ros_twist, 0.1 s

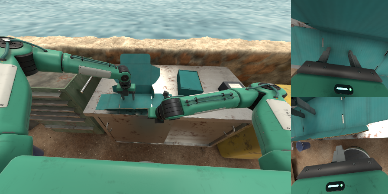R 413 -18 944, 32 33 -89, 13 -94 -30, 0. L 568 146 915, 1 0 -100, 3 -100 0, 60. Base. Head 3 49. Camera 131 4 1437, 66 3 -75, 5 -100 0

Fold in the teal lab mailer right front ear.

right_twist: {linear: {x: 0.032, y: -0.202, z: -0.019}, angular: {x: -0.38, y: 0.56, z: -0.15}}
right_gripper: {position: 0.000}
left_twist: {linear: {x: 0.000, y: 0.000, z: 0.000}, angular: {x: 0.00, y: 0.00, z: 0.00}}
left_gripper: {position: 0.060}
cmd_vel: {linear: {x: 0.000, y: 0.000}, angular: {z: 0.00}}
head: {pan: 0.00, tilt: 0.00}
